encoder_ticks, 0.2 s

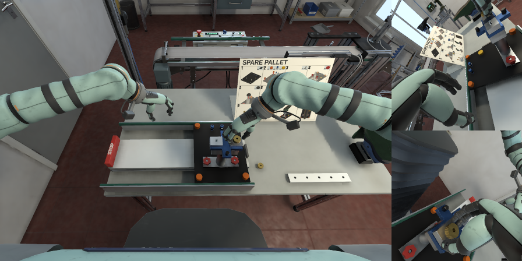R joints 54 60 -60 111 122 -72 -33, 366 -131 248, 1 -1 -100, -25 97 -1, 33, tips 12 17 105, 20 62 106, 6 63 105. L joints 57 56 -62 105 92 -58 13, 462 120 249, 0 0 -100, -50 87 0, 46, tips 13 -10 105, 20 -68 106, 5 -69 105. Torso joints 377. Base. Head 0 54. Camera 76 0 717, 57 0 -82, 0 -100 0
2661,2730,1360,3315,3438,1228,1677,33,12,17,105,20,62,106,6,63,105,2692,2689,1348,3245,3094,1390,2193,46,13,-10,105,20,-68,106,5,-69,105,377,0,0,2048,2049,2666

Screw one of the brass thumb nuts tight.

2727,2648,1327,3200,3626,995,1466,31,13,19,104,20,60,105,6,61,105,2692,2690,1349,3247,3095,1390,2193,46,13,-10,105,20,-69,106,5,-69,105,377,0,0,2048,2049,2666
